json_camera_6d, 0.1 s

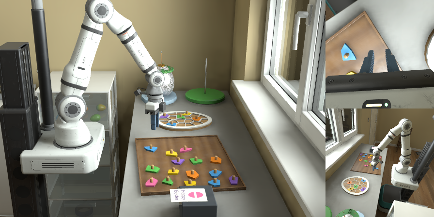R -34 77 1872, 0 93 36, 36 -33 87, 25. Camera 809, 0 -94 -35
{"arm": {"position": [-0.034, 0.077, 1.872], "rotation": [-0.934, -0.131, 0.331, 0.356, -0.332, 0.874], "gripper": 0.025}}

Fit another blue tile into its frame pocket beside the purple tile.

{"arm": {"position": [-0.042, 0.100, 1.822], "rotation": [-0.934, -0.130, 0.332, 0.357, -0.324, 0.876], "gripper": 0.025}}
